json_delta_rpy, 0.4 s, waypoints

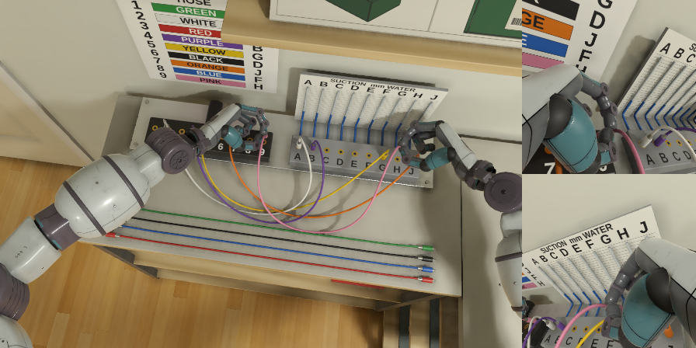R 941 -252 142, -1 85 -53, 100 1 0, 0, tips 22 49 134, 28 65 137, 9 56 78. L 948 70 77, 1 -82 -57, -100 -2 0, 0, tips 24 -49 134, 34 -64 136, 9 -56 78. Base. Camera 478 -9 1094, 34 6 -94, 16 -99 -1

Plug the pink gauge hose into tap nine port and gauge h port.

{"right": {"position": {"x": 0.1, "y": 0.1, "z": 0.0}, "thumb": {"thumb_x": 4.1, "thumb_y": 11.3, "thumb_z": -6.1}, "index": {"index_x": 2.2, "index_y": -11.0, "index_z": -7.1}, "middle": {"middle_x": 0.0, "middle_y": 0.0, "middle_z": 0.1}}, "left": {"position": {"x": -0.1, "y": 0.0, "z": -4.7}, "rotation": {"roll": -0.1, "pitch": 0.0, "yaw": -0.1}, "thumb": {"thumb_x": 1.9, "thumb_y": -12.5, "thumb_z": -6.8}, "index": {"index_x": -4.7, "index_y": 10.7, "index_z": -7.1}}}
